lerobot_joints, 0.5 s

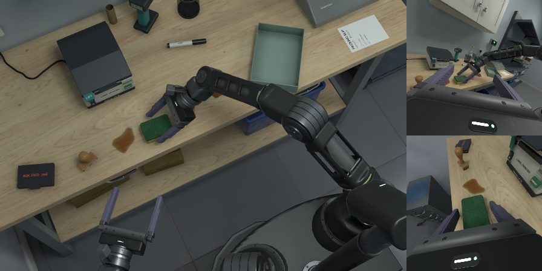R joints -34 60 -21 72 56 49 82, 603 197 35, 7 70 -71, 99 -10 0, 85. L joints -28 -48 -74 128 31 60 72, 367 351 227, 74 -67 -7, -66 -74 9, 110. Torso joints 555. Camera -39 369 1577, 33 -17 -93, -48 -88 0
{"right_j1.pos": -34.1, "right_j2.pos": 60.2, "right_j3.pos": -21.3, "right_j4.pos": 71.6, "right_j5.pos": 55.8, "right_j6.pos": 48.9, "right_j7.pos": 82.4, "right_grip.pos": 77, "left_j1.pos": -28.1, "left_j2.pos": -48.0, "left_j3.pos": -73.9, "left_j4.pos": 128.0, "left_j5.pos": 30.7, "left_j6.pos": 60.1, "left_j7.pos": 72.5, "left_grip.pos": 100, "t1.pos": 555.2}

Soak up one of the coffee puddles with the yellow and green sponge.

{"right_j1.pos": -33.7, "right_j2.pos": 61.7, "right_j3.pos": -20.9, "right_j4.pos": 70.3, "right_j5.pos": 55.9, "right_j6.pos": 48.8, "right_j7.pos": 82.1, "right_grip.pos": 45, "left_j1.pos": -28.1, "left_j2.pos": -48.0, "left_j3.pos": -74.0, "left_j4.pos": 128.0, "left_j5.pos": 30.7, "left_j6.pos": 60.1, "left_j7.pos": 72.5, "left_grip.pos": 100, "t1.pos": 555.2}
